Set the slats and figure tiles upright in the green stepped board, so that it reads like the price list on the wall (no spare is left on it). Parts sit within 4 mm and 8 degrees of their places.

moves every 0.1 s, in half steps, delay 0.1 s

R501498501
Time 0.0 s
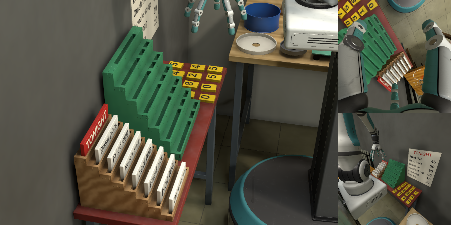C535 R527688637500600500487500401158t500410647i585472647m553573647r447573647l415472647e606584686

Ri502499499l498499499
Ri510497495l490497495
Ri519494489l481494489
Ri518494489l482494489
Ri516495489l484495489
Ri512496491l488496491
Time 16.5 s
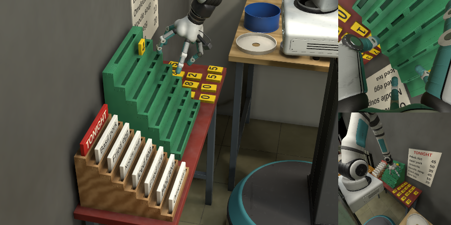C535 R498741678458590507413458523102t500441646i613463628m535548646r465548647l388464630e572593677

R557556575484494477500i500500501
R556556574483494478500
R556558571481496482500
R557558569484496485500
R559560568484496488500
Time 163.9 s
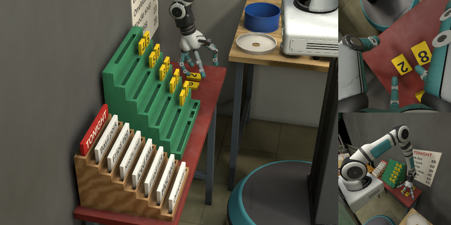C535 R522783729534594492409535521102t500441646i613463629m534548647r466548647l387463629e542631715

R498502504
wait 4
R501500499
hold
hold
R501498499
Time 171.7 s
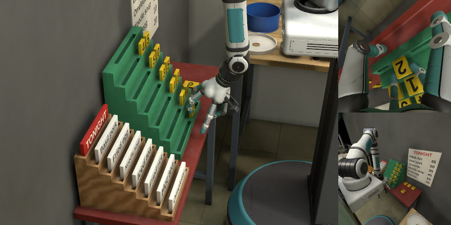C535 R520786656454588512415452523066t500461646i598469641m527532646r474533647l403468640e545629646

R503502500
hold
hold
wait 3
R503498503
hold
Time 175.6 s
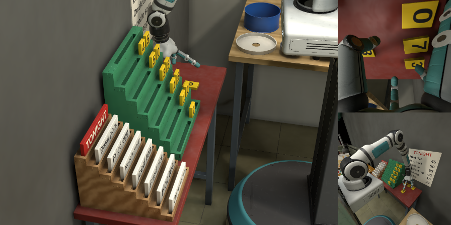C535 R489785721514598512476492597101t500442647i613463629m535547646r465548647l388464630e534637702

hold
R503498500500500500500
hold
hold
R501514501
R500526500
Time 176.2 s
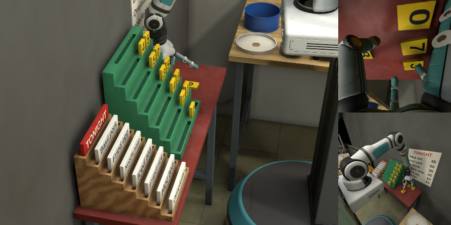C535 R488786721516598513478490597101t500442647i613463629m535547646r465548647l388464630e533639701

R500528500499498499500
R503520500
R511512498
R519504494
R532500490
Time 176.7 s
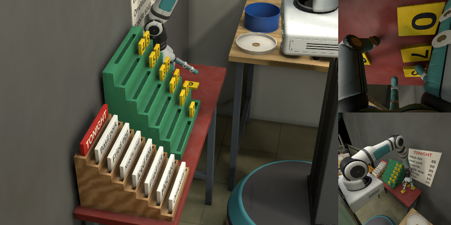C535 R489792721517598513477491597101t500442647i613463629m535547646r465548647l388464630e531644701

R545500487
R552498488
R556498490
R554498494
R554498500
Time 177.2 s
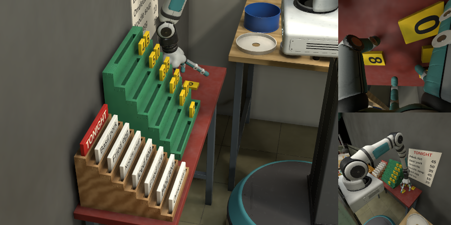C535 R500792718516598513477491597101t500442647i613463629m535547646r465548647l388464630e533639701

R547498504
R538498506
R528500507
R518498505
R507494502
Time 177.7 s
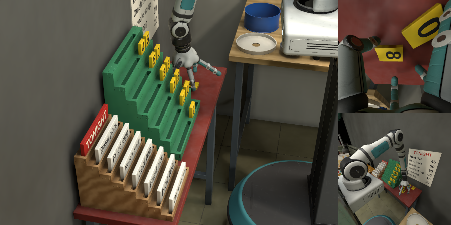C535 R511792719516598513477491597101t500442647i613463629m535547646r465548647l388464630e535635702

R497488500
R494480500497494500500
R494476500496484498500
R496480501494468497500
R493486504492452494500
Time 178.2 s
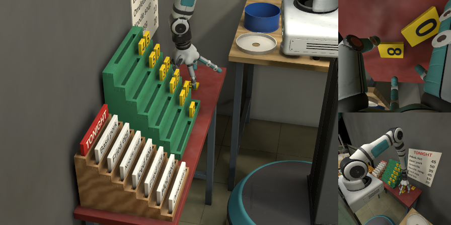C535 R511789719516598512471493596101t500442647i613463629m535547646r465548647l388464630e537632702

R494490505489446494500
R491494505489444494500
R491496505490444492500
R491496505490444492500
R491496502489446494500
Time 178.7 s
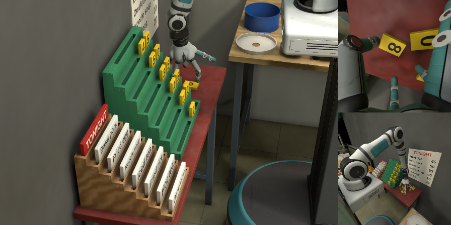C535 R508786720516598511429503571101t500442647i613463629m535547646r465548647l388464630e537631703

R490496501489446494500
R489496497490444492500
R488496492490444492500
R488496487488446492500
R487496482488446492500
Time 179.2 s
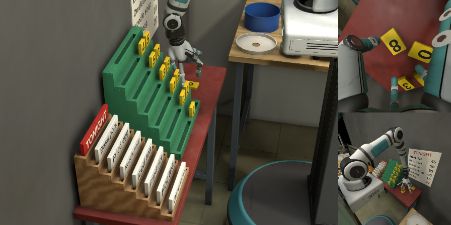C535 R505786719517598510404514525101t500442647i613463629m535547646r465548647l388464630e537632702

R484496479489446494500
R484496477489446494500
R488498478489452494500
R492500485490462495500
R496500493494472497500
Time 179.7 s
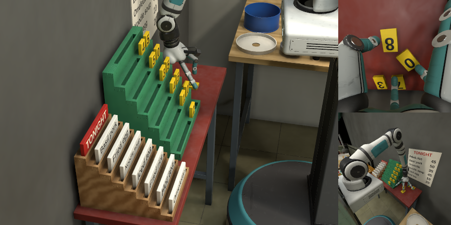C535 R501785713519598509405520475101t500442647i613463629m535547646r465548647l388464630e535633699

R499500496496482498500
hold
R501500501500498500500
hold
hold
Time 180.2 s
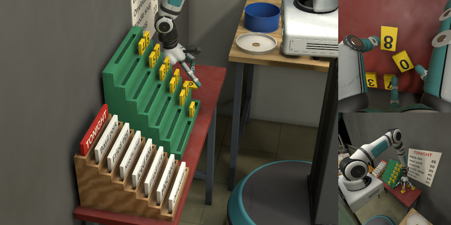C535 R500786712519598509411521461101t500442647i613463629m535547646r465548647l388464630e535634698

R502508496499506501500t500502500m499499500r501499500
R500518492499512501500t500505500m496496500r503496500
R500522492500512500500t500508500m494493500r505493500
R499522493500510500500t500510500m493491500r506491500
R502520496t500511500m493490500r507490500
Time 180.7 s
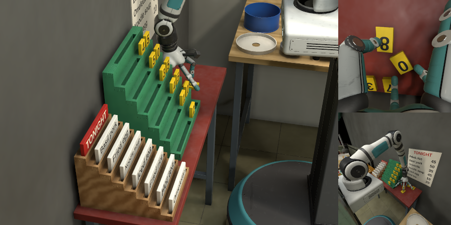C535 R499789710520598507408521466093t500446647i613463629m532544646r468544647l388464630e533637698

R501514499499502501500t500501500m500499500r501499500
R501508499t500502500i499501501m499499500r501499500l501500501
R500504500r501500500l502500502
Rt500503500i499501501m498498500r501499500
Ri498501501l501500501
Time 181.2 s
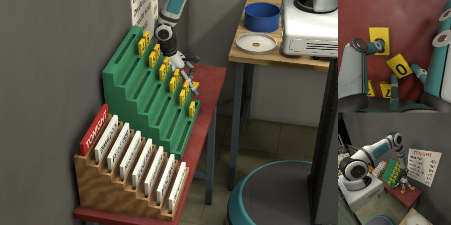C535 R499793710519598506407520469077t500453647i612464630m528538646r472537646l388464630e532640698

Rt500502499i498501502r501500500
R504500502
R504494502m499499500r502500500
R507488502
R508482503
R510480505
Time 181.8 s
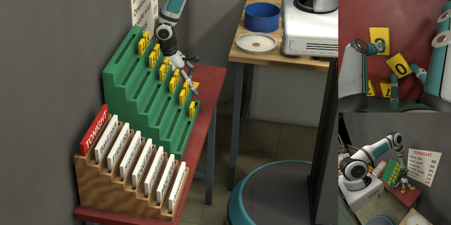C535 R499792710519598506407520469074t500456646i610465632m527536647r473536646l389464631e533639698

R511480503
R511480503i500500499
R510484505
R508490503i500499500
hold
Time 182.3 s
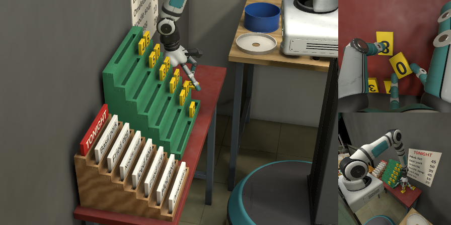C535 R502787710519598506407520469073t500456646i609465633m527536647r473536646l389464631e535635698

hold
R501498501i500501500
Ri501500499
hold
hold
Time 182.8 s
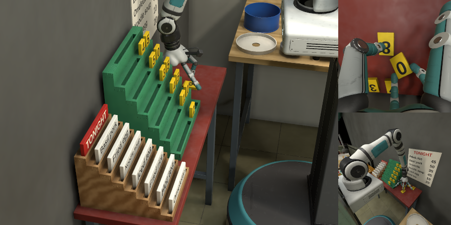C535 R502787711520598506407520469073t500456646i608465633m527536647r473536646l389464631e535634698

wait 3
Rt500503500i502500499m497498500r502498500l501501501
Rt500504499i499500500m497497499r503497499l503501503
R503492500i498501502l504501504
R506484500500502503500t500503499i496501503m497497499r503497499l504501504
R516470494498508510500t500502500i494502505l504501503
R529460487496514520500i496501503r503498500
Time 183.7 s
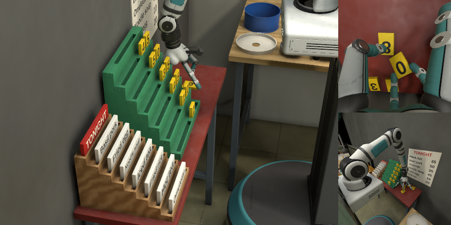C535 R503785710518598506407519470068t500461645i606466635m526534646r473534646l394465635e536633698

R546460480497518527500i497501502l502501502
R560468470497520530500l503501502
R564476461497520530500i498501501
R566484454497520530500i497501502l501501501
R562492444496520528500i497501502l502501501
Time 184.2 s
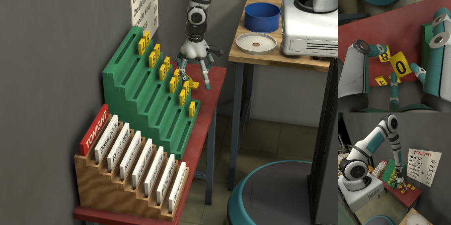C535 R516776702493600502401494487066t500462645i601467639m527533646r474533646l398467638e546617696

R554496435496518528500i497501502
R541498423493520528500l501500501
R529502419493520528500l503501502
R515506419496522525500l502501501
R502510422499522525500l499500499
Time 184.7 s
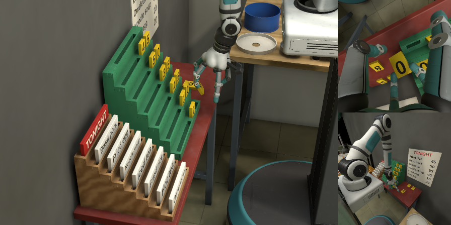C535 R526776683468595502405468506066t500462645i598468641m527533646r474533646l400468640e546614684

R496512439499520523500l500500499
R494512457501518518500l501500501
R493510477501512513500
R495508488500506508500
Rl501500500
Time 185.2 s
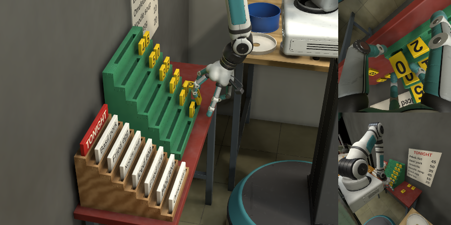C535 R524779670454588509414453520066t500462645i598468641m527533646r474533646l401468640e543622662

Rl499500499
R501498501500500500500l499500499
Rl501500500
Rl501500501
R501500501
R496508501501500504500
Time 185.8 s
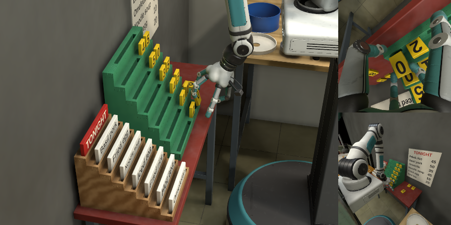C535 R523779670453588509415452521066t500462645i598468641m527533646r474533646l402468641e543623661

R491516502504502507500
R493516504l499500499
R493512504
R493506504l499500499
R493500504l501500500
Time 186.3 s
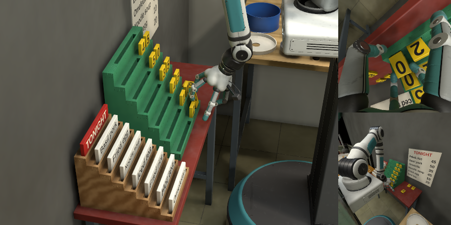C535 R521783670451586511416449521066t500462645i598468641m527533646r474533646l402468640e540628660

R494500503
R500504503
R511508501
R521508497
R520510495
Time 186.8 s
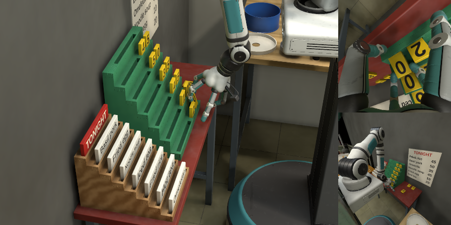C535 R520784671451586511416449521066t500462645i598468641m527533646r474533646l403468641e539629660

R511510498
R507510502
R504506502
R503502500
hold
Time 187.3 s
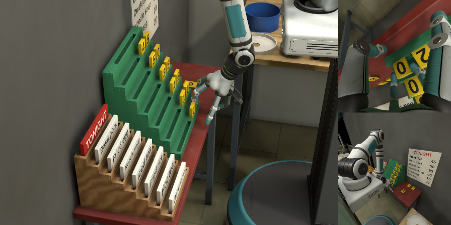C535 R523787670451586511416449521066t500462645i598468641m526533646r473533646l403468641e538633657

hold
hold
R511500501t500498501i501500499m498500500r502501500l498499499
R523498498t500491501i507498495m502506500r498506500l492498495
R530498497t500483501i512496491m507512500r494512500l489496492
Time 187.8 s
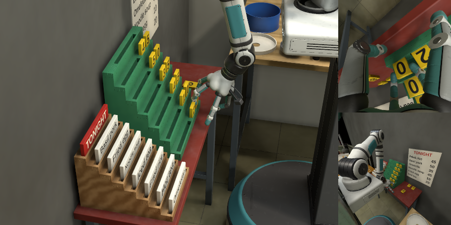C535 R525787670451586511416449521068t500461646i598468640m526534646r473534646l402468640e538633656

R533496495t500482500i514495489m508513500r493513500l488496491
R535490488t500488500i509497492l491497492
R531482475l494498495
R515468448500500497500
R498456423500500494500r499501500
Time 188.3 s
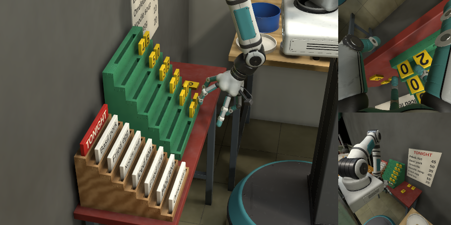C535 R532785666451586511416449521100t500442646i612464630m534547646r466547647l389464630e542632649

R493454420
R493460433499500496500
R495472453
R496482471
R499490487
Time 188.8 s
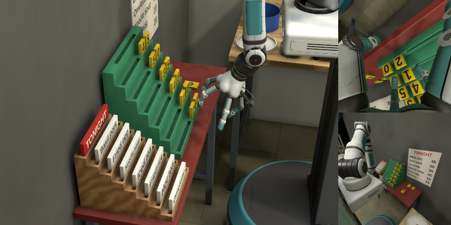C535 R531775648454588511415453521101t500442646i612464629m534547646r466547647l387463629e558618640

R500496497
hold
hold
R492496491493496498500t500502500m499498500r501498500
R483494478486494496500t500505500m497496500r503496500
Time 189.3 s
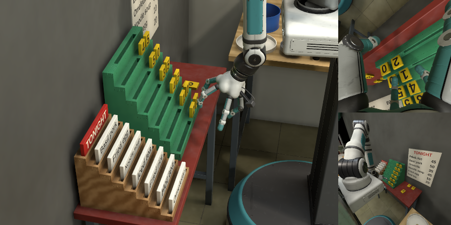C535 R530774645454589509414454521101t500442646i612464629m534547646r466547647l387463629e559617640

R469492463479492495500t500509500m495493500r505493500
R459488448475488493500t500511500m493491500r506491500
R451484437475488490500t500511500m493490500r507490500
R447480427476488489500t500511500m493491500r507490500
R443474419481492488500t500511500m493491500r507490500
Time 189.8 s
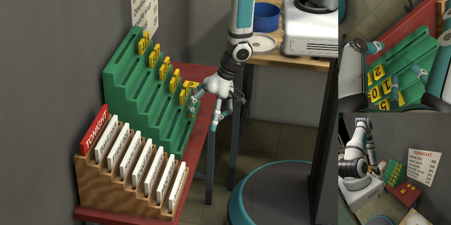C535 R520772632460591489410463521076t500455646i612464629m527537646r473537647l387463629e557614646

R442470415488496487500t500512500m493491500r507491500
R444468411495498486500t500512500m493491500r507491500
R444468411498500486500t500510500m493490500r507491500
R446468414501500486500t500503499i500500501m499498499r502497499l501500501
R450468418502500487500t500501500m500499500r501499500l500501500
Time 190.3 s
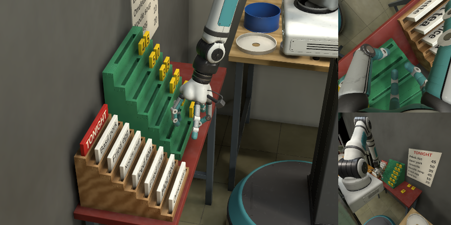C535 R504764608472594481405477521042t500472647i612464629m517524647r483524647l387463629e558613646

R455468417505502490500t500502500m499499500r501498500l500501500
R457468417506502492500t500501500m500499500r501499500
R456472419509502498500t500504498i498501502m497496498r503496498l501500500
R453476418513502505500t500501500i500500499m499498500r501498500l497499497
R449484422515504511500i500500499m499500500r500499500l497498497
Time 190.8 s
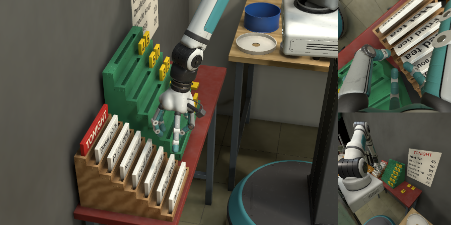C535 R490757583478597490404481521037t500475645i611464631m516522645r485521646l392465633e558622636

R445494431515506513500t500502500i499500501m499499500r501498500l498499498
R452504444513506515500t500500501i502499499m499499501r500500501l497499497
R458510457513504515500t500501500i500499500m500499500r501499500
R469514472512504513500t500504499i497501503m498497499r503497499l500500499
R481516482509502510500t500499500i501500499m500499500r500501500l496499496
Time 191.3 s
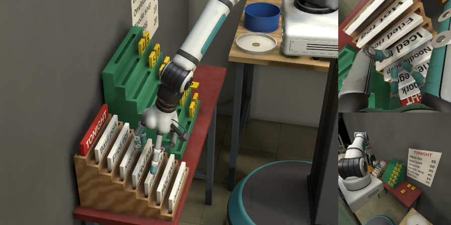C535 R478758570468595503408468522035t500475646i611463631m515521646r485521647l390465632e556635626

R489512491507502507500r499501500l496499496
R494506497504502504500i503499497m501501501l496498496
Ri503499497l496498496
R501500501
hold
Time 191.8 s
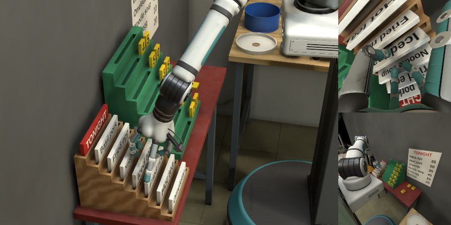C535 R475760568464593508410463522036t500474646i611464631m515521646r485521646l391464632e555642623

Rl496499496
Rt500501500i501500499m499499500r501499500l497499497
R500506503t500504500m497496500r503497500
R497516503
R497520503501500501500t500504500i502499498m497496500r503496500
R496516501t500504500m497496500r503496500
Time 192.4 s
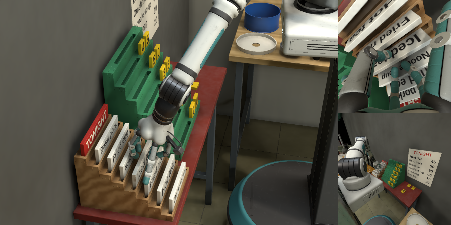C535 R474763568464593508410463522029t500477646i610464632m513518647r487519646l389464631e555644623

R497510503t500504500m497496500r503496500
Rt500504500m497496500r503496500
Rt500504500m497496500r503496500
Rt500504500m497496500r503496500
R501498501t500504500m496496500r503496500
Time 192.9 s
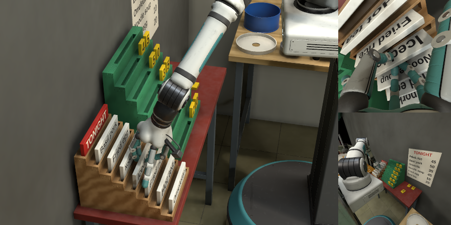C535 R473765568463593509410462522016t500483646i612464630m509513647r491513647l389464631e554647622

Rt500501500m496495499r503496500
R503494503t500501499m499498498r501498499
R504488502t500505497i499500501m498496497r502496497l500500499
R506480500t500507497i496501504m498496497l503501503
R507472499t500507497i494502506l505502504
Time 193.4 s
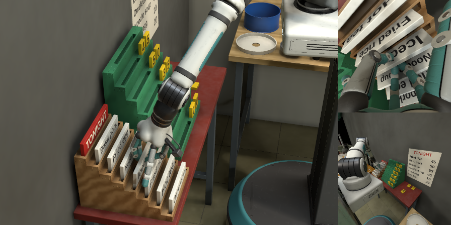C535 R473764568463593509410462522012t500484647i611464630m507510647r493510646l390464632e554646622

R508466500i493503506l505502504
R511464503499500499500i494502505r502496498
R515462513490496492500m498496498l506502504
R519464526482492486500l506502504
R520466543475490485500
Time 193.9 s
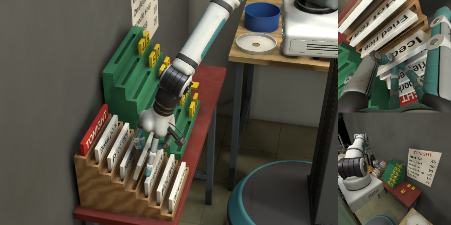C535 R476756569467594504408467521010t500486646i603467638m507510646r493510646l398467638e556638625

R526472555474492483500i499500500l505502503
R531478561475494485500m499496498l505501503
R535488560478494488500
R540498559481494491500i496502502l504501502
R545506559485496495500i494502504
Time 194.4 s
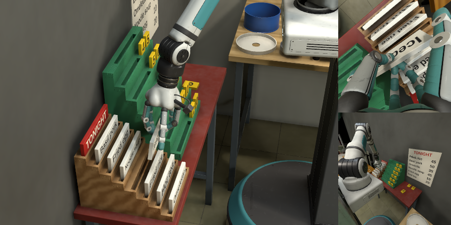C535 R484751583479596481404483520010t500486646i601467638m507510646r493510646l405469642e556621639

R553516565490500501500
R559524568495502510500i495502503r501496498
R560530570502502517500
R557536569507502520500
R555542569510502520500
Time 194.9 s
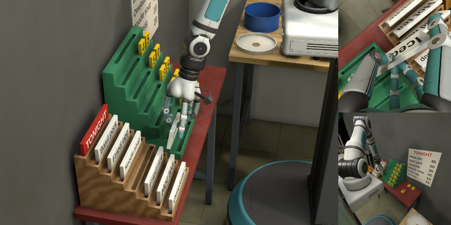C535 R498757600472593476405477522010t500486646i594470643m507510646r493510646l407470643e559612646

R550544570513502523500
R542546576517504522500
R530542572522508518500
R518534559525510513500
R509522540525510507500
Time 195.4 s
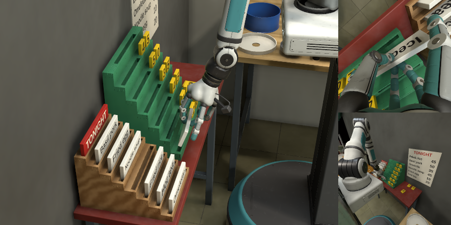C535 R508769619454589492412457520010t500486646i593470643m507510646r493510646l407470643e559615642

R503516527523508501500
R499512517520508498500
R498510513520508498500
R497508508517506498500
R497506506511504498500
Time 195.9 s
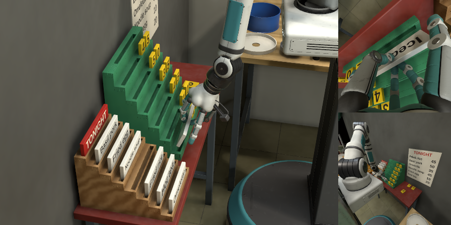C535 R508773625454588513414452517010t500486646i593470643m507510646r493510646l407470643e559620637

R498502504507504499500
hold
hold
hold
R503506500499502499500
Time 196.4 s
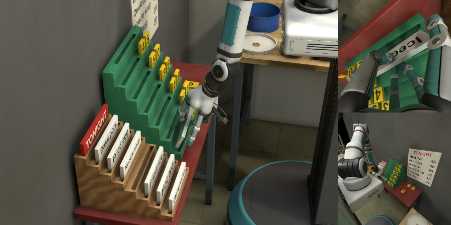C535 R507774626455588518414452517010t500486646i593470643m507510646r493510646l407470643e558622635

R503512500497502497500
R503514500500500497500
R504508499
R509504498501498499500t500506497m500496499r501497499
R510504499500496500500
